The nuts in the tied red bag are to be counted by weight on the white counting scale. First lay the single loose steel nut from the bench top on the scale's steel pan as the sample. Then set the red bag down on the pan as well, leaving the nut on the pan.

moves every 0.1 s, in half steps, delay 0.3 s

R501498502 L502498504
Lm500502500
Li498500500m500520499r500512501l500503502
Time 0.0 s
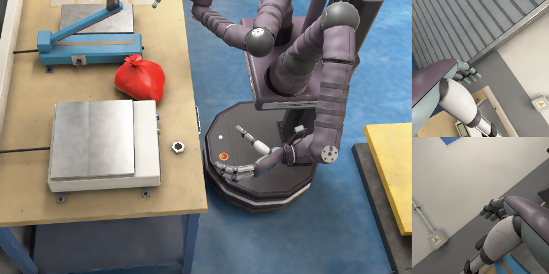C556 R467773589428496430437461567114t515476637i521609641m504609641r487610636l472611618e570777536 L540769422410506543543490590114t515524637i521391641m504391641r487390636l472389618e609703486

Li496500500m500553482r501549491l498528508
R502500504 Li495500500m502566459r502571464l501567494
Li496500500m503550444r504560438l505576460
Lr503529451l507546439
Lr501506471l504513453
Lm500500494r500500490l502498483
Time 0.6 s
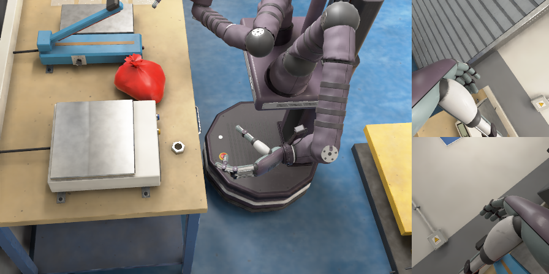C556 R467773589428496430437461567114t515476637i521609641m504609641r487610636l472611618e570777536 L540769422410506543543490590088t515525637i517391641m505454611r489453614l471441622e609703486

Lt500499500i500501500l501499494
L497494506503492501500t500489502i500512500
L489488513507478501500t500487502i500512500l500499497
L480484522512466501500t500485502i500512500
R502498504 L476484527514460501500i500512500
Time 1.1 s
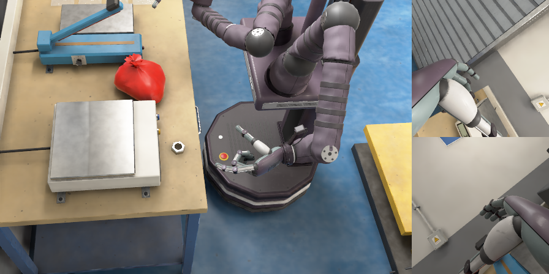C556 R467773589428496430437461567114t515476637i521609641m504609641r487610636l472611618e570777536 L540769422410506543542490590082t515525637i515391641m507465580r491468570l478469564e609703486

L475486529518458500500i500505500
L473488530519460497500i500505500
L471490534521462493500t500497498i500503500
L469494535523462492500t500497501i500511500m500500499r500500499l500500499
L465498537524464490500t500497500i500502500m500501500r501500500l500500501
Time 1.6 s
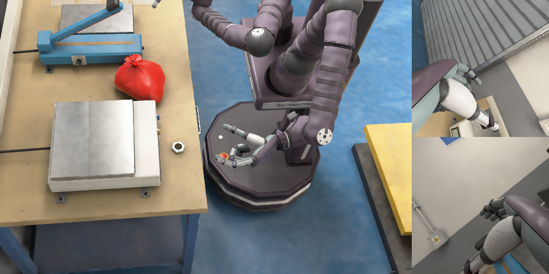C556 R467773589428496430437461567114t515476637i521609641m504609641r487610636l472611618e570777536 L534766426401503516515479597055t515507640i515409641m507465580r491468570l478468562e613698502

L463502540527468488500t500490500i500510499m500500499r500500498l500500499
L462506543530472484500t500499499i500496500m500500501r500500501l500500501
L461512546531474481500i500496500
L460520549531480477500r500500501
L458528549531486472500
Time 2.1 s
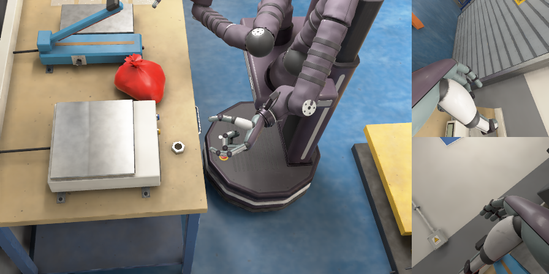C556 R467773589428496430437461567114t515476637i521609641m504609641r487610636l472611618e570777536 L527766431401508493491463592043t515499640i515419640m507465579r491468569l478468562e618696518

L459534551531492470500
L461542550530498468500
L464552551527504465500
L465560553523510463500
L467566554519516463500
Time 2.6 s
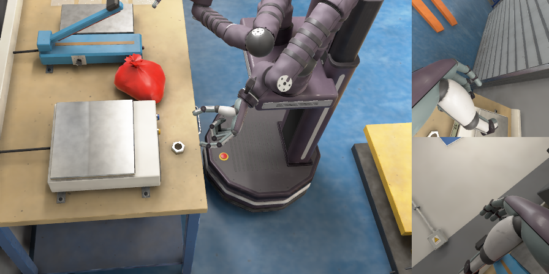C556 R467773589428496430437461567114t515476637i521609641m504609641r487610636l472611618e570777536 L518773441405529486471446579049t515503640i515413641m507465580r491468570l478468563e625697515

L472570554514520463500
L475574552510524463500
L480576552505526463500
L484580551499526464500
L491584550494526467500
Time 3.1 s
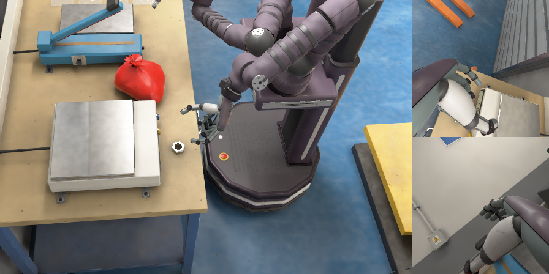C556 R467773589428496430437461567114t515476637i521609641m504609641r487610636l472611618e570777536 L511788452417555500463444574049t515503640i515413641m507465580r491468570l478468563e619699501

L495588550486526469500
L501590549480524470500
L508588548472522474500
L513584545468518478500
L518578542462514484500
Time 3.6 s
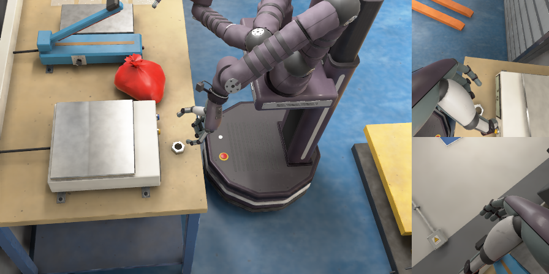C556 R467773589428496430437461567114t515476637i521609641m504609641r487610636l472611618e570777536 L509808464435575513465456583049t515503640i515413641m507465580r491468570l478468563e605700492

L523572540459510490500
L525564534457504496500
L526554532457500500500e385544480
L519538524467498502500
L512520514
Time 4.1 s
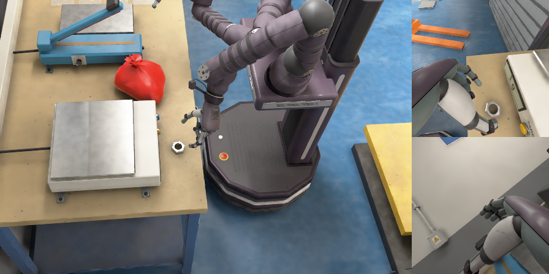C556 R467773589428496430437461567114t515476637i521609641m504609641r487610636l472611618e571777536 L513827472448585499471483594050t515503640i515413641m507465580r491468570l478468563e586706486

L506506506492500502500
hold
hold
L500502500t500499500i500501500
L487522493t500495500i500505500
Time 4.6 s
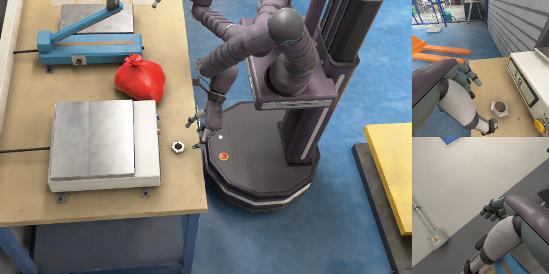C556 R467773589428496430437461567114t515476637i521609641m504609641r487610636l472611618e571777536 L516834475447583484472500596050t515503640i515413641m507465580r491468570l478468563e574711484

L473546487500502500500
L462564484t500496500i500505500
L458568484t500494500i500507499m500500499r500500499l500500499
L462560489t500499500i500501500m500501500r501500500
L471548493t500493500i500508499m500500498r500500499l500500498
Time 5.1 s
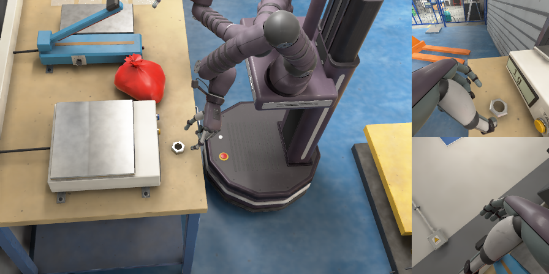C556 R467773589428496430437461567114t515476637i521609641m504609641r487610636l472611618e571777536 L513839473447583485472500596043t515499640i515417641m507465580r491468570l478468563e566716482

L485528497t500502500i500497501m500500501r500500501l500500501
L493512499l500500501
Lm500500501
Lt499503500
Lt498502500
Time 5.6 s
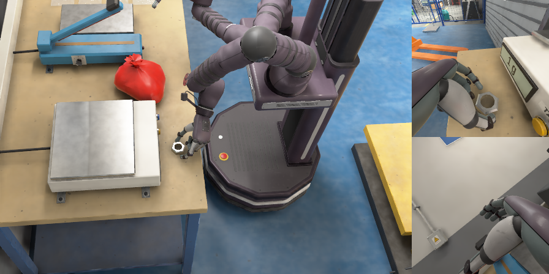C556 R467773589428496430437461567114t515476637i521609641m504609641r487610636l472611618e571777536 L506850471447583485472500596036t516494640i515422640m507465580r491468570l478468562e557724480

Lt499495500i500506500
Lt499489500i500512500
L502500504
Lt499494500i500511500
Lt499499500i500504499m500500499r500500499l500500499
Lt499493499i500509497m500500496r500500496l500500497
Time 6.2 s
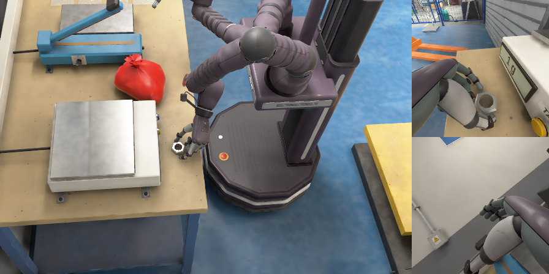C556 R467773589428496430437461567114t515476637i521609641m504609641r487610636l472611618e571777536 L506850471447583485472500596026t516489640i516430641m507465580r491468571l478468563e557724480

Lt500488498i501513495
Li501512496m500500496r500500496l500500497
Lt499484498i501515496m500500496r500499496l500499497
Lm500500496l500499497
Lt499484498m500500496r500499497l500499497
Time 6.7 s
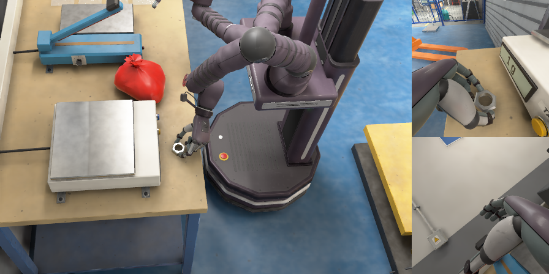C556 R467773589428496430437461567114t515476637i521609641m504609641r487610636l472611618e571777536 L506850471447583485472500596024t517488639i515433640m507465576r491468567l478468560e557725480

Lm500500496r500499497l500499497
L503494501
L503470501m500499496r500499497l500499497
L501438502
L499404503500504500500t500489499i501510498m500499497r500499497l499499498
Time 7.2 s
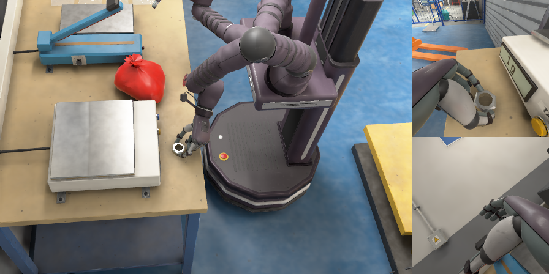C556 R467773589428496430437461567114t515476637i521609641m504609641r487610636l472611618e571777536 L506850471447583485472500596024t516488640i515433640m507465570r491466561l478467555e557724480

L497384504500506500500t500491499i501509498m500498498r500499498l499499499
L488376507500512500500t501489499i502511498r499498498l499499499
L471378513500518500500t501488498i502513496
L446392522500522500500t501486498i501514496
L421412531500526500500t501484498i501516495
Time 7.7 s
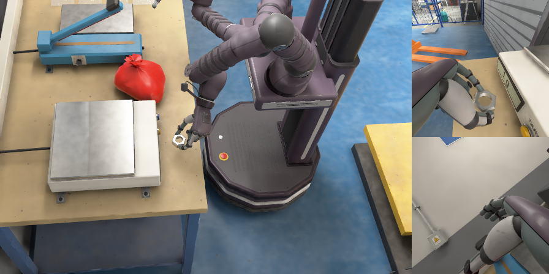C556 R467773589428496430437461567114t515476637i521609641m504609641r487610636l472611618e571777536 L505831471446583486476500597025t515488640i515433641m507462565r491464558l477465552e573711484

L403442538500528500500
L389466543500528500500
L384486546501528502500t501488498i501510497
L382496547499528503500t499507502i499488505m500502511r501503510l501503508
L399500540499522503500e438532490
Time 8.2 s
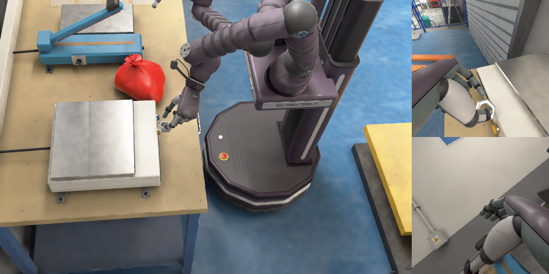C556 R467773589428496430437461567114t515476637i521609641m504609641r487610636l472611618e571777536 L485814479445584498496500600003t516473638i516448636m507462565r490463557l477465552e580707487

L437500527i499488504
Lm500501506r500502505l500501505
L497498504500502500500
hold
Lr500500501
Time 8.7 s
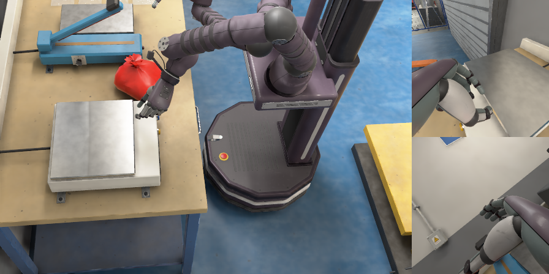C556 R467773589428496430437461567114t515476637i521609641m504609641r487610636l472611618e571777536 L469814485445583504508500600015t515480640i515436641m507464577r491467568l478468560e569712486

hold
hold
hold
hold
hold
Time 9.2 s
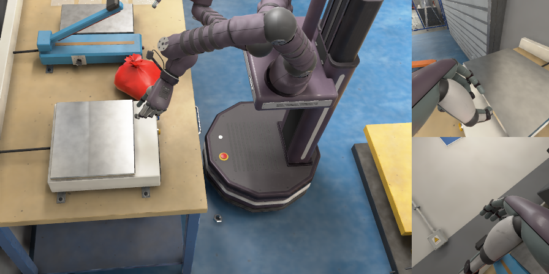C556 R467773589428496430437461567114t515476637i521609641m504609641r487610636l472611618e571777536 L469814485445583505509500600015t515481640i515436641m507465580r491468570l478469563e569712486

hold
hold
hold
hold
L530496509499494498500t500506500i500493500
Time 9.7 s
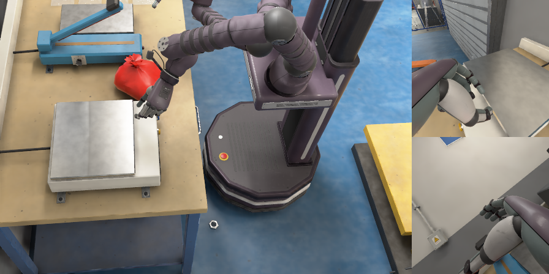C556 R467773589428496430437461567114t515476637i521609641m504609641r487610636l472611618e571777536 L469814485445583505509500600015t515481640i515436641m507465580r491468570l478469563e569712486

L560496518500488496500t500518500i500481500
L593494525501478493500t500520500i500478500
L609494530502470490500t500516500
L619494532502464487500
L620494533502460487500
L622494532502460487500
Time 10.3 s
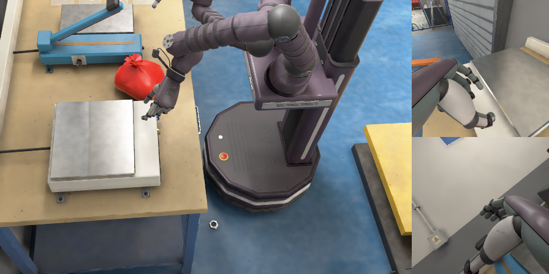C556 R467773589428496430437461567114t515476637i521609641m504609641r487610636l472611618e571777536 L480813487447585500500500600043t515498640i515416641m507465580r491468570l478469563e574708488

L619494532502460487500
L611494529502464487500
L598496527502470487500
L582496522502478490500
L564498518501486493500
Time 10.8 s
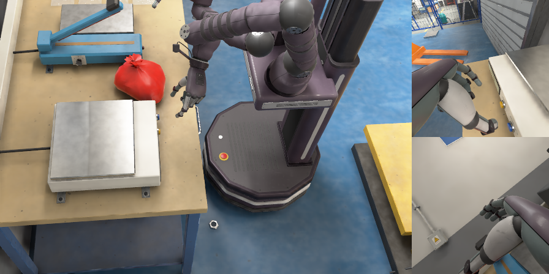C556 R467773589428496430437461567114t515476637i521609641m504609641r487610636l472611618e571777536 L506812493456589488471499596049t515503640i515413641m507465580r491468570l478469563e582704492

L541498512500492496500
hold
hold
hold
hold
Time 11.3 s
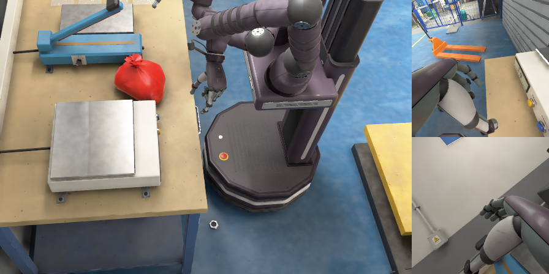C556 R467773589428496430437461567114t515476637i521609641m504609641r487610636l472611618e571777536 L521812497463591483459500591049t515503640i515413641m507465580r491468570l478469563e586703493

hold
hold
L504496503
hold
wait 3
R504468503e503450505 L517506477502496495500
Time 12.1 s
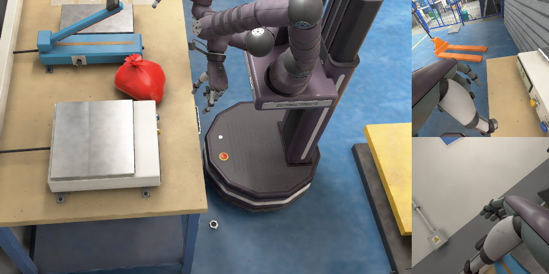C556 R467773589428496430437461567114t515476637i521609641m504609641r487610636l472611618e571777536 L521812497463591483459500591049t515503640i515413641m507465580r491468570l478469563e586703493

R504436503e509420509 L532514449501490488500
R504406503e518410508 L549526417500486482500
R503396501e524426510 L556536405499486480500
R501390502e528434510 L558546396496488480500
R502386504e529436512 L558552396495490482500
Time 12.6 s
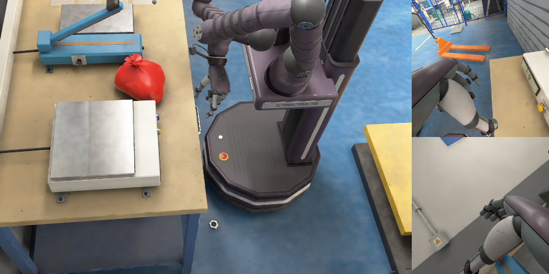C556 R467764589429496430437461567114t515476637i521609641m504609641r487610636l472611618e572766537 L526814490469593482455502589049t515503640i515413641m507465580r491468570l478469563e588702492

R502386504e530438514 L556560397493494483500
R504386503e529440516 L554568401494498485500
R504386503e529444516 L551576405492502486500
R504386503e528444519 L549584408492506489500
R502386504e527444522 L545592415493510490500
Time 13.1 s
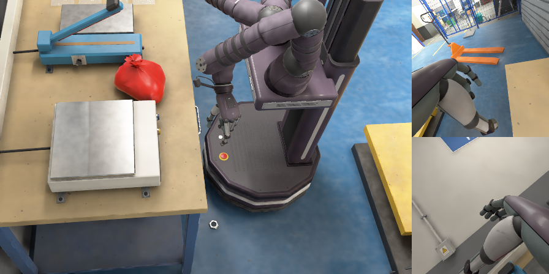C556 R467738589429497430436461567114t515476637i521609641m504609641r487610636l472611618e578752540 L540829464485596477450512586049t515503640i515413641m507465580r491468570l478469563e586706486

R503386505e528444523 L542598421492516493500
R505386504e527446524 L538606432493522495500
R505386504e526448527 L536612440494526497500e432584437
R504386503 L533618451497532499500
R502386504e541430546 L528622460500538500500
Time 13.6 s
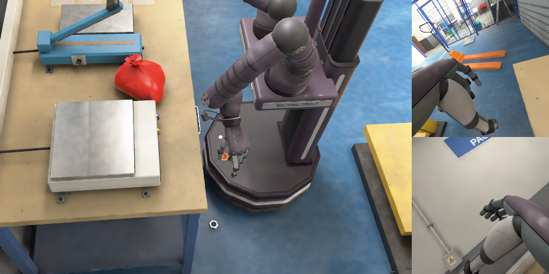C556 R467716589429497430436461567114t515476637i521609641m504609641r487610636l472611618e584739544 L548848447489596474459519589049t515503640i515413641m507465580r491468570l478469563e574716476

R504386503e544424553 L525622475501544502500
R505386504e553418565 L523618488504546503500
R505392504e544430561 L520610499505546504500
R503398505e541436564 L515602508507546505500
R503414505e534448559 L513596516508546507500
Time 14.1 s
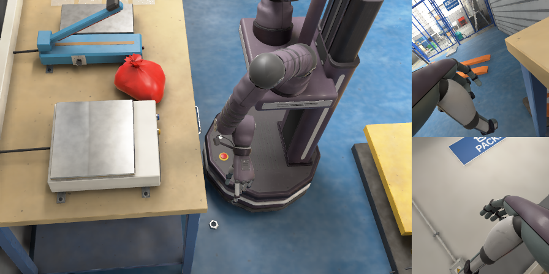C556 R467691589429497430436461567114t515476637i521609641m504609641r487610636l472611618e592724555 L555874439483596479486519597049t515503640i515413641m507465580r491468570l478469563e561739462

R503430505e526460549 L511590521510546506500
R504456503 L510584527510544506500
L508578532512544505500
L507574535513544507500
L506572537513544507500
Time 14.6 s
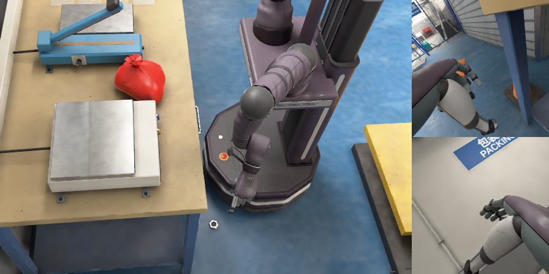C556 R467673589429497430437461567114t515476637i521609641m504609641r487610636l472611618e599713567 L557895442475597492519513597049t515503640i515413641m507465580r491468570l478469563e560760452

L507568539513544507500
L507566542513544507500
L507562544513544507500
L507560546513544507500
L506558549515544508500
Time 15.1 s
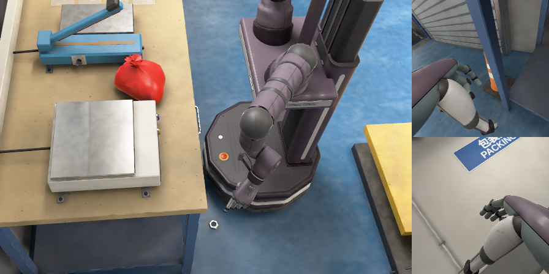C556 R467673589428496430437461567114t515476637i521609641m504609641r487610636l472611618e599713567 L559911451472595511550505587049t515503640i515413641m507465580r491468570l478469563e562777447

L506556549515544508500
L504554550515544508500
L505550552514542509500
L504550554514542509500
L505548556515542508500
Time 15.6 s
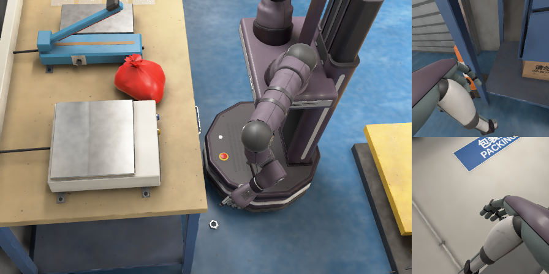C556 R467673589428496430437461567114t515476637i521609641m504609641r487610636l472611618e599713567 L560926464474591532578500563049t515503640i515413641m507465580r491468570l478469563e565790446

L501544554515540508500
L503536548514534509500
L504524532508522507500
L502510517
hold
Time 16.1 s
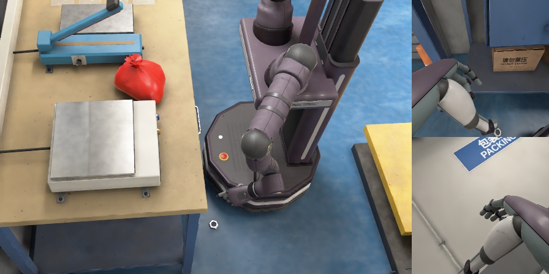C556 R467673589428496430437461567114t515476637i521609641m504609641r487610636l472611618e599713567 L560935475480586547592499540049t515503640i515413641m507465580r491468570l478469563e566803447

hold
hold
hold
R503498505 L500498500
R504498507 L499498498
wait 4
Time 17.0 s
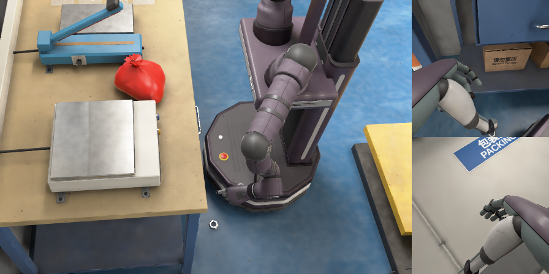C556 R467673589428496430437461567114t515476637i521609641m504609641r487610636l472611618e599713567 L560936477481585550593500536049t515503640i515413641m507465580r491468570l478469563e567805448

R504502503 L501502502
R504508503e502510499 L501508502e495510503
R504516503e500518500 L501516502e495518503
R502524504e500528500 L501524502e495526503
R502530504e500534500 L501530502e498532501
R502538504e500542500 L501538502e500540500
R502546504e500548500 L501546502e500548500
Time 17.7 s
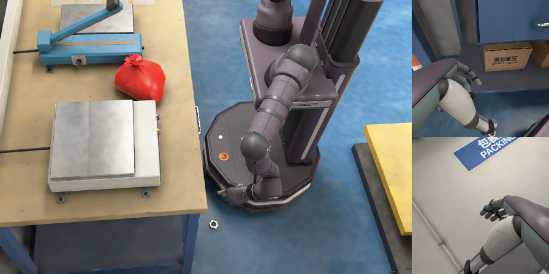C556 R467675589428496430437461567114t515476637i521609641m504609641r487610636l472611618e600715567 L560938476481585549593500536049t515503640i515413641m507465580r491468570l478469563e566807448

R502554504e499552498 L500554500e500554500
R502562504e500554496 L500562500e503560501
R502560504e500554496 L500560500e503558501
R502556504e501554497 L501556502e501556502
R502550504e500552500 L500550500e500550500
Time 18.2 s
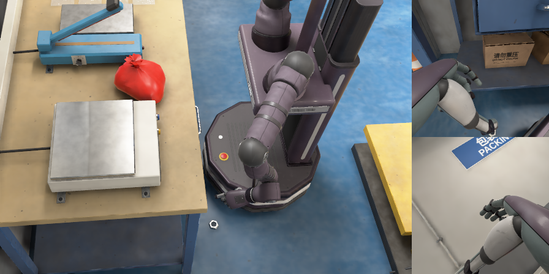C556 R467685589428496430437461567114t515476637i521609641m504609641r487610636l472611618e599726567 L560948476481585549593500536049t515503640i515413641m507465580r491468570l478469563e566818448

R502550504e500552500 L501548502e500550500
R504548503e500552500 L501548502e500548500
R504550503e502552499 L501550502e500550500
R504552503e502552499 L500550500e500552500
R502550504e500550500 L500548500e500550500
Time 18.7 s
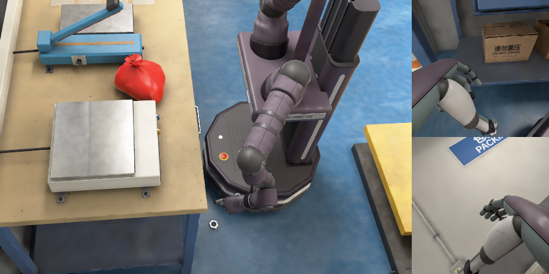C556 R467697589428496430437461567114t515476637i521609641m504609641r487610636l472611618e599737566 L560960477481585550593500536049t515503640i515413641m507465580r491468570l478469563e566830448

R502548504e500550500 L502546499e500548500
R502546504e501550502 L502546499e500546500
R502550504e500552500 L501550502e500550500
R502550504e500552500 L501550502e500550500
R501548502e500552500 L501550502e498550501
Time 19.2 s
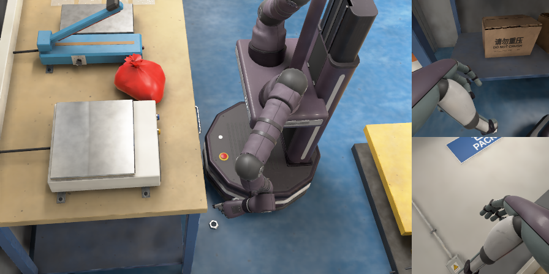C556 R467708589428496430437461567114t515476637i521609641m504609641r487610636l472611618e599748566 L560971476481585550593500536049t515503640i515413641m507465580r491468570l478469563e566841448

R501550502e500552500 L500550500e500552500
R502550504e500552500 L500550500e500552500
R504550503e502552499 L500550500e500550500
R504550503e502550499 L501548502e500550500
R504548503e502550499 L501548502e500548500
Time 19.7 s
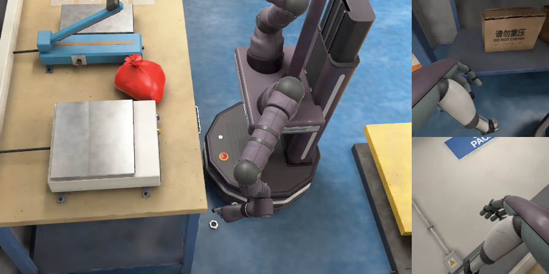C556 R467719589428496430437461567114t515476637i521609641m504609641r487610636l472611618e599759566 L560983476481585550593500536049t515503640i515413641m507465580r491468570l478469563e566852448

R502548504e500550500 L501548502e500548500
R502548504e500550500 L500548500e500548500
R502548504e500550500 L500546500e498548501
R502550504e500550500 L500548500e500550500
R501548502e500550500 L500548500e500550500
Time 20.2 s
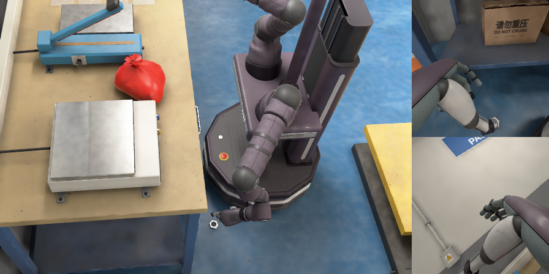C556 R467730589428496430437461567114t515476637i521609641m504609641r487610636l472611618e599770566 L560994477481585550593500536049t515503640i515413641m507465580r491468570l478469563e566863448

R501548502e500550500 L500548500e500548500
R501548502e500550500 L500548500e500550500
R502550504e500552500 L500550500e500550500
R502550504e500552500 L501550502e500552500
R504550503e500552500 L501550502e500550500
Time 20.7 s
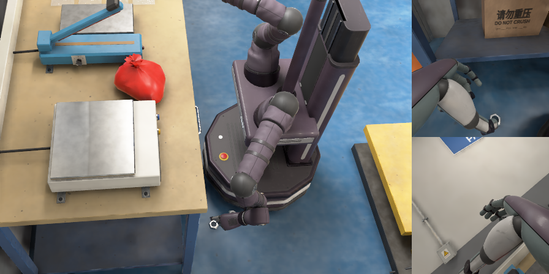C556 R467741589428496430437461567114t515476637i521609641m504609641r487610636l472611618e599781566 L560999476481585550593500536049t515503640i515413641m507465580r491468570l478469563e566874448

R504548503e500550500 L501548502e500548500
R504550503e502550499 L500548500e500550500
R501548502e500550500 L500546500e500548500
R501550502e500550500 L500548500e500550500
R501546502e500550500 L500548500e500548500
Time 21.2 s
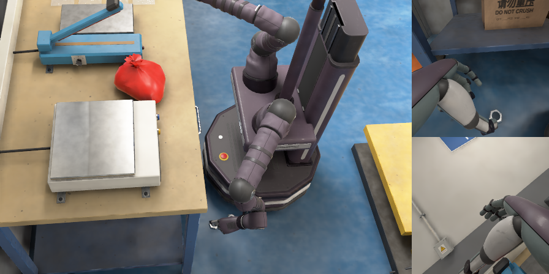C556 R467752589428496430437461567114t515476637i521609641m504609641r487610636l472611618e599792566 L560999477481585550593500536049t515503640i515413641m507465580r491468570l478469563e566885448

R502548504e500550500 L500548500e500550500
R502548504e500550500 L500548500e500548500
R502546504e501550502 L500546500e498548501
R502542504e502550504 L500542500e497544499
R501536502e500546504 L503536501e496538497
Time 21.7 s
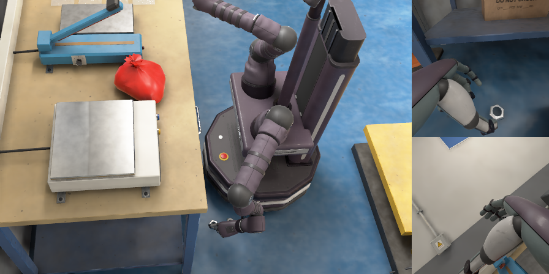C556 R467763589428496430437461567114t515476637i521609641m504609641r487610636l472611618e599803566 L560999477481585550593500536049t515503640i515413641m507465580r491468570l478469563e566896448

R501528502e501536502 L503528501e497530499
R504520503e500524500 L501518502e497520499
Re502514499 L500510500e500512500
hold
L500502500
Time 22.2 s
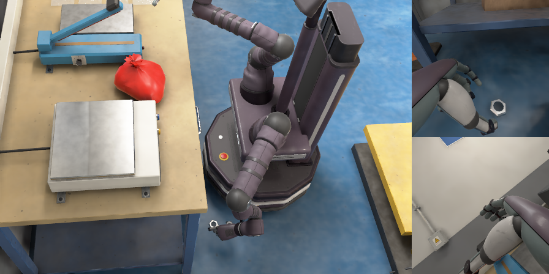C556 R467772589428496430437461567114t515476637i521609641m504609641r487610636l472611618e599812567 L560999477481585549593500536049t515503640i515413641m507465580r491468570l478469563e566904448

R501500502
hold
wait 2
L490518507t500497500i500505500
L481538515
L476556524t500497500
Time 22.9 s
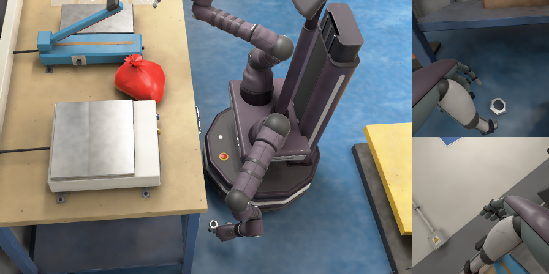C556 R467773589428496430437461567114t515476637i521609641m504609641r487610636l472611618e599813567 L560999476481585549593500536049t515503640i515413641m507465580r491468570l478469563e566905448

L476562527t500501500i500501500
L480560531t500496500i500505499m500500499r500500499l500500499
L484556529t500498500i499500500m500499500r500499500
L487546527t500496500i500505499m500500499r500500499
L491536521t500500499i500498500m500500501r500500501
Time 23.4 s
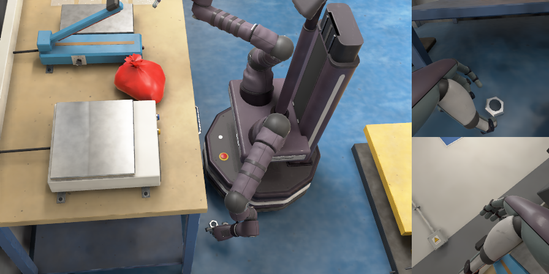C556 R467773589428496430437461567114t515476637i521609641m504609641r487610636l472611618e599813567 L556999481481585550594500535044t515501640i515418641m507465580r491468570l478469563e566915452

L496520514i500498500l500500501
L498508505t500501500
hold
hold
hold
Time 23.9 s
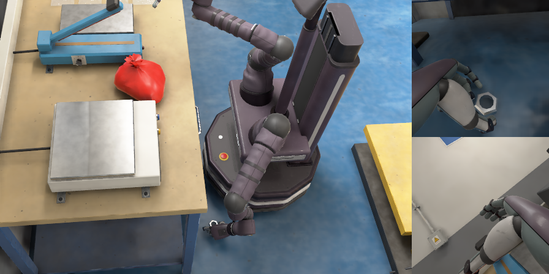C556 R467773589428496430437461567114t515476637i521609641m504609641r487610636l472611618e599813567 L554999485481585550593500536042t515498640i515418640m507465580r491468570l478469563e566921455

L500500500t500494500i500506500
L500502500t500488500i500512500
Li500512500
Li500512500
Li500505500
Lt498493500i500505500
Lt499501499
